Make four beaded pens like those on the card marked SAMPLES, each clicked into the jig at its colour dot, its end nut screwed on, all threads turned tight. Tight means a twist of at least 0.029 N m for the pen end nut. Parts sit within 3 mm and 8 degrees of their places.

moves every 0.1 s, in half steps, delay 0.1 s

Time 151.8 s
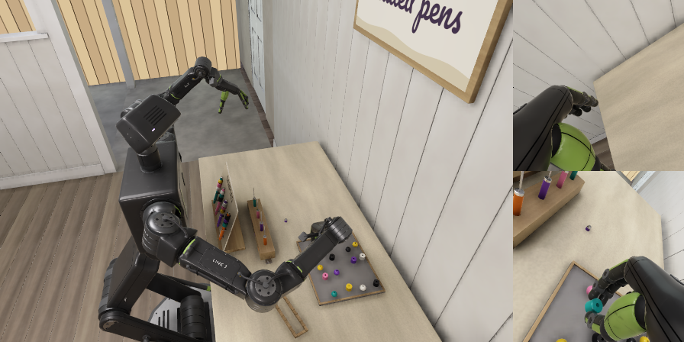C538 R548737444501600500481500598013t516534624i524562625m506561626r490540560l479539555e501695372 L472671579500600500405500470096t515512623i521394624m504394625r487393622l472396602e392671589

R410438520t500508498i500496499m500494497
R406440521t500509498r499501498l500501498
R406444521
R404444523
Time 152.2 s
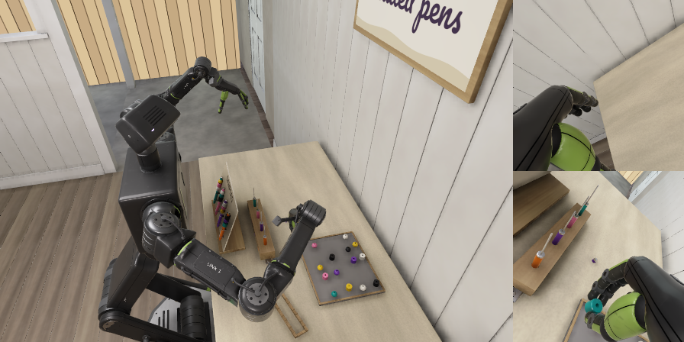C538 R528724449502600500481500598012t516533625i524561625m507560625r490541558l479541553e497691363 L472671579500600500405500470096t515512623i521394624m504394625r487393622l472396602e392671589

R406448523t500510497r500501498l500500499
R416454520
R427464516
R447478512502498502500
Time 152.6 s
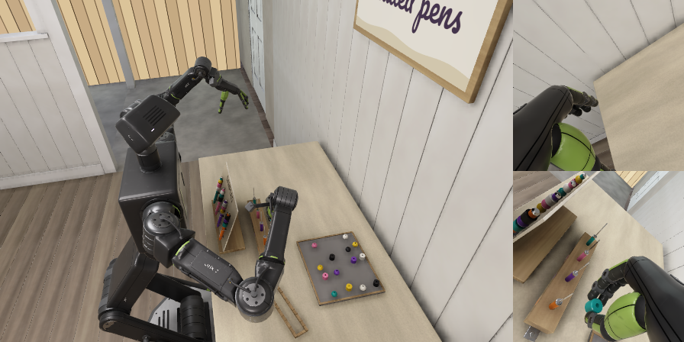C538 R509714453502600500481500598012t515534625i524561625m507561625r490542556l478541551e497686360 L472671579500600500405500470096t515512623i521394624m504394625r487393622l472396602e392671589

R466492506
R484498500500500502500
R496498498500500502500
hold
